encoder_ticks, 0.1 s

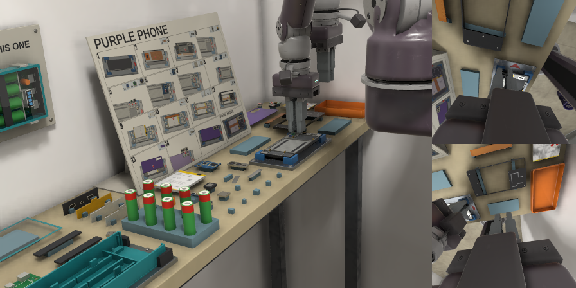R joints 12 18 22 117 0 24 -12, 370 -256 127, -1 0 -100, 0 -100 0, 12. L joints -44 49 18 81 0 32 -45, 388 -127 37, 0 -1 -100, -100 -3 0, 10. Torso joints 772. Base. Camera -137 954 394, 54 -78 -31, -83 -55 -7
2186,2256,2293,3378,2049,2316,1912,12,1550,2600,2253,2973,2051,2408,1538,10,772,0,0,2048

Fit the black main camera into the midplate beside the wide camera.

2186,2256,2293,3378,2049,2316,1912,12,1550,2602,2252,2971,2051,2410,1538,20,772,0,0,2048
